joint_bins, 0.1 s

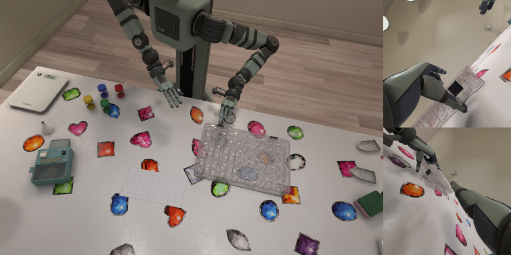R joints 128 -13 51 103 -1 24 -38, 410 241 60, 18 38 -91, 40 81 42, 25, tips 47 87 62, 23 122 80, 3 129 86, -15 120 84. L joints 109 136 45 138 -20 18 -123, 374 464 55, 74 21 -63, -61 -18 -77, 59, tips 13 9 104, 13 -88 104, 5 -36 63, -9 -34 56. Torso joints 538. Camera 948 672 827, -50 -30 -81, -57 82 5

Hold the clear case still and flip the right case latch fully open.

116 125 136 115 131 121 117 80 128 128 128 128 128 128 128 128 128 128 128 128 128 127 129 127 128 129 129 166 128 128 128 128 130 128 128 128 128 128 127 127 128
